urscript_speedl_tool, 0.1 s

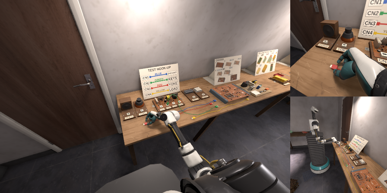R 21 667 422, -57 79 -22, -36 0 93, 12, tips 15 28 124, 15 67 125, 6 43 74, -10 40 66, -21 39 60. Base. Head -20 42. Camera 694, 0 68 73, 100 0 0

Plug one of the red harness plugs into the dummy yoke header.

speedl(in_tool([-0.013, 0.003, 0.024, 0.00, 0.00, 0.00]), a=5)
rq_move(222)
set_thumb([0.000, 0.000, 0.000])
set_index([0.000, 0.000, 0.000])
set_middle([0.000, 0.000, 0.000])
set_ring([0.000, 0.000, 0.000])
set_little([0.000, 0.000, 0.000])
set_base([0.000, 0.000, 0.00])
set_head([0.00, 0.00])
